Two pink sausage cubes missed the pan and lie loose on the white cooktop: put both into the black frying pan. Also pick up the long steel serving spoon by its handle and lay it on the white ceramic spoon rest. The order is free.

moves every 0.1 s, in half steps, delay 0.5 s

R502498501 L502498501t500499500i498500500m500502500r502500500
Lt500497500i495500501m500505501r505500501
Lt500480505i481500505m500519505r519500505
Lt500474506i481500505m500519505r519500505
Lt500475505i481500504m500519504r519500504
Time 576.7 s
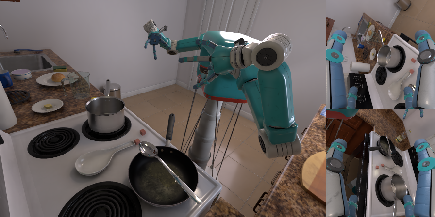C531 R499552505529539412405497468126t500427623i572500623m500572623r428500623e527569597 L534539388439540569579526555126t500573623i573500623m500427623r427500623e599582350

Lt500484501i481500502m500519502r519500502
Lt500491499i481500500m500515500r519500500
Lt500493498i481500499m500512499r519500499
Lt500492498i481500498m500508499r519500498
Lt500489496i482500497m500507498r518500497
Lt500490496i486500496m500507498r518500495
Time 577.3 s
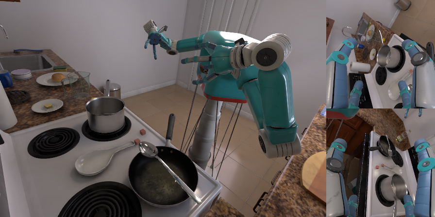C531 R499552505529539412405498468126t500427623i572500623m500572623r428500623e527569597 L534539388439540569579526555086t500546629i552500628m500448628r448500628e599582350

Li490500496m500506498r517500494
Lm500506497r517500493
Lm500505497r516500492
Lr515500491
Lr514500490
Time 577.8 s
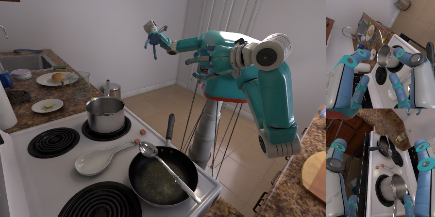C531 R499552505529539412405498468126t500427623i572500623m500572623r428500623e527569597 L534539388439540569579526555055t500532626i526500626m500464627r475500626e599582350

L503496499r514500489
Lr513500488
L502496501r510500489
Lr507500491
Lr504500492
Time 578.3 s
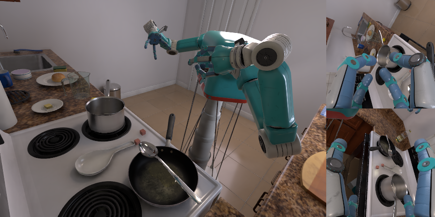C531 R499552505529539412405498468126t500427623i572500623m500572623r428500623e527569597 L534539388439540569579526555043t500528623i518500623m500472623r498500616e599582350

L495500496r502500493
L476512483501498496500
L453524469501494492500
L431534462500488487500
L418540462498484482500
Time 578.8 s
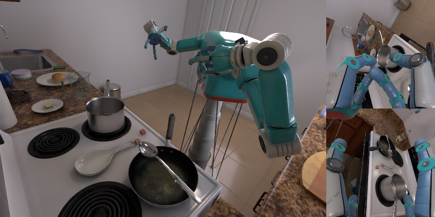C531 R499552505529539412405498468126t500427623i572500623m500572623r428500623e527569597 L534539388439540569579526555043t500528623i518500623m500472623r513500601e599582350

L412542466496480480500
L412540472495476477500e482458479
L415536482493472477500
L422532493493470478500
L430528502492468480500
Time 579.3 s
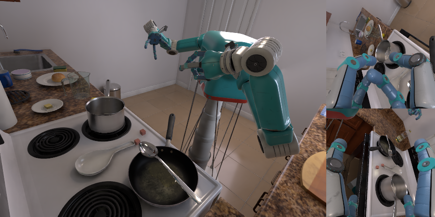C531 R499552505529539412405498468126t500427623i572500623m500572623r428500623e527569597 L522545381439544565578520559043t500528623i518500623m500472623r515500595e596580348

L436526508494468481500
L444524515494468481500
L451522521496468482500
L456522525496468482500
L461522529496466482500
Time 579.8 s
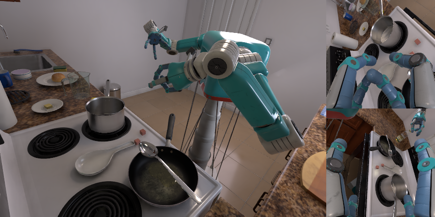C531 R499552505529539412405498468126t500427623i572500623m500572623r428500623e527569597 L499556376436560548565508575043t500528623i518500623m500472623r515500595e589568343

L465522535497466484500
L471522537499466485500
L477522537500466487500
L482524540500466487500
L485528545500466487500
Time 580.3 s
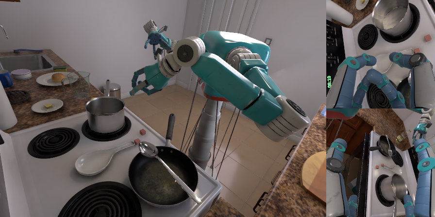C531 R499552505529539412405497468126t500427623i572500623m500572623r428500623e527569597 L485564380438574526541502591043t500528623i518500623m500472623r515500595e579549340

L488528549500466487500
L493528551501464490500
L499530552502464494500
L505534554501464496500
L511538554501464496500
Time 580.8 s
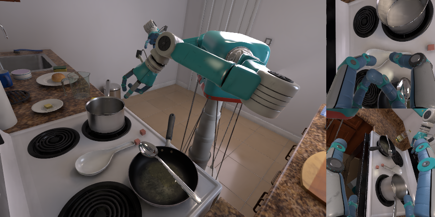C531 R499552505528539412405497468126t500427623i572500623m500572623r428500623e527569597 L477571389443582506510500600043t500528623i518500623m500472623r515500595e561543343

L517542556500462500500e443534544
L521544558499462502500e445520545
L526548555499464504500e449510546
L530552555496464507500e448506548
L537558553494464511500e448506554
